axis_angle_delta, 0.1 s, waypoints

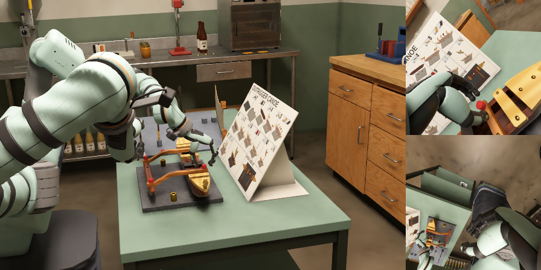R 339 -386 381, 34 93 -15, -28 -5 -96, 20, tips 13 23 105, 20 56 106, 5 56 105. L 543 111 110, 4 3 -100, -100 0 -4, 29, tips 13 -16 104, 20 -58 105, 6 -58 106. Base. Camera 318 -1127 626, 17 93 -32, 98 -19 -5

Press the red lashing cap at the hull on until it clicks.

right position: 0.0 0.0 0.0; rotation: -1.00 -0.02 -0.02 0.2; gripper: 2.0; thumb: 0.0 0.1 0.0; index: 0.0 0.0 0.0; middle: 0.0 -0.1 0.0
left position: 0.1 0.0 0.9; rotation: -0.75 0.66 -0.02 0.3; gripper: 2.6; thumb: 0.0 -0.4 0.0; index: 0.0 0.1 0.0; middle: 0.0 0.0 0.0
base: 0.0 -0.1 0.0
